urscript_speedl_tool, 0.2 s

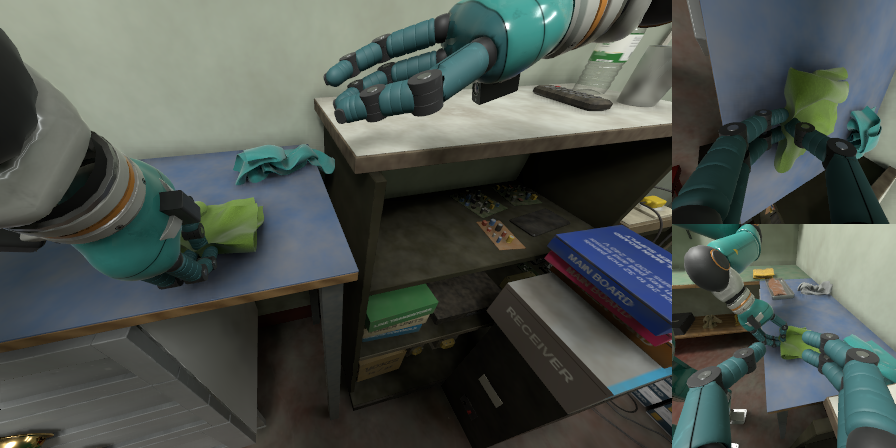R 12 46 220, -94 35 -6, -8 -5 100, 40, tips 0 -29 145, 12 28 147, -12 28 147. L -163 205 196, -12 85 52, -20 -53 82, 0, tips 0 9 145, 12 -3 146, -12 -3 147. Base. Head 0 40. Camera 1053, 0 64 77, 100 0 0

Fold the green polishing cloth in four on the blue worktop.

speedl(in_tool([0.000, 0.000, 0.000, 0.00, 0.00, 0.00]), a=5) # right
rq_move(175) # right
set_thumb([0.000, 0.000, 0.000]) # right
set_index([0.000, 0.000, 0.000]) # right
set_middle([0.000, 0.000, 0.000]) # right
speedl(in_tool([-0.006, -0.082, -0.044, 0.45, -0.11, -0.07]), a=5) # left
rq_move(255) # left
set_thumb([0.000, 0.000, 0.000]) # left
set_index([0.000, 0.000, 0.000]) # left
set_middle([0.000, 0.000, 0.000]) # left
set_base([0.000, 0.000, 0.00])
set_head([0.00, 0.00])
